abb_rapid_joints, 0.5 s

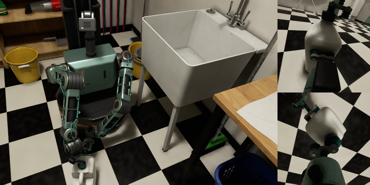R joints 124 -12 -19 97 -25 -26 61, 566 -257 287, 2 1 -100, 77 63 2, 0. L joints 69 -21 29 71 -52 74 -88, 501 -205 185, 88 -46 -9, -46 -89 -1, 0. Torso joints 65. Camera 1216 -289 1481, -62 36 -70, 43 90 9
T_ROB_R: MoveAbsJ [124.4,-11.6,-18.7,97.1,-25.2,-26.2,61.4], vmax, fine, tool0;
T_ROB_R: g_MoveTo 0.0;
T_ROB_L: MoveAbsJ [68.7,-21.4,28.7,71.3,-52.1,74.4,-88.4], vmax, fine, tool0;
T_ROB_L: g_MoveTo 0.0;
Set_torso [65.2];

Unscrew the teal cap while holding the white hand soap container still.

T_ROB_R: MoveAbsJ [120.7,-13.4,-24.4,90.9,-31.9,-29.2,12.7], vmax, fine, tool0;
T_ROB_L: MoveAbsJ [68.8,-20.9,29.5,71.7,-51.4,73.8,-88.5], vmax, fine, tool0;
